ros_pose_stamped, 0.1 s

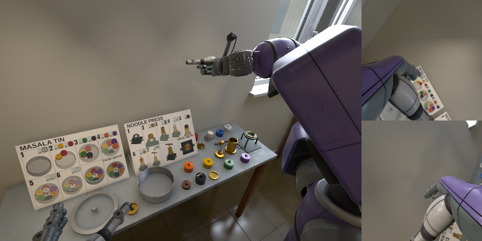R 506 -330 1450, 98 5 -19, -1 -94 -34, 72, tips 15 -12 123, 15 105 124, 6 43 75, -10 40 66. L 428 245 1333, 47 -86 -18, -87 -49 10, 96, tips 15 12 123, 21 -106 124, 4 -106 125, -13 -107 122. Base. Camera 235 318 1631, 37 -75 -55, -88 -47 6
right_pose: {position: {x: 0.5063, y: -0.3298, z: 1.4501}, orientation: {x: -0.762, y: 0.113, z: -0.625, w: 0.129}}
right_gripper: {position: 0.0717}
right_thumb: {thumb_x: 0.0151, thumb_y: -0.0123, thumb_z: 0.1230}
right_index: {index_x: 0.0151, index_y: 0.1054, index_z: 0.1237}
right_middle: {middle_x: 0.0059, middle_y: 0.0433, middle_z: 0.0746}
right_ring: {ring_x: -0.0099, ring_y: 0.0402, ring_z: 0.0661}
left_pose: {position: {x: 0.4282, y: 0.2455, z: 1.3329}, orientation: {x: 0.680, y: -0.360, z: 0.532, w: 0.354}}
left_gripper: {position: 0.0960}
left_thumb: {thumb_x: 0.0150, thumb_y: 0.0120, thumb_z: 0.1231}
left_index: {index_x: 0.0211, index_y: -0.1056, index_z: 0.1242}
left_middle: {middle_x: 0.0040, middle_y: -0.1062, middle_z: 0.1253}
left_ring: {ring_x: -0.0126, ring_y: -0.1069, ring_z: 0.1215}
base: {forward: 0.0000, left: 0.0000, turn_left: 0.000}

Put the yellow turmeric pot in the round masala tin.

right_pose: {position: {x: 0.5113, y: -0.3274, z: 1.4229}, orientation: {x: -0.740, y: 0.160, z: -0.606, w: 0.243}}
right_thumb: {thumb_x: 0.0149, thumb_y: -0.0120, thumb_z: 0.1231}
right_index: {index_x: 0.0150, index_y: 0.1057, index_z: 0.1242}
right_middle: {middle_x: 0.0061, middle_y: 0.0440, middle_z: 0.0739}
right_ring: {ring_x: -0.0099, ring_y: 0.0402, ring_z: 0.0660}
left_pose: {position: {x: 0.4281, y: 0.2452, z: 1.3333}, orientation: {x: 0.680, y: -0.360, z: 0.532, w: 0.354}}
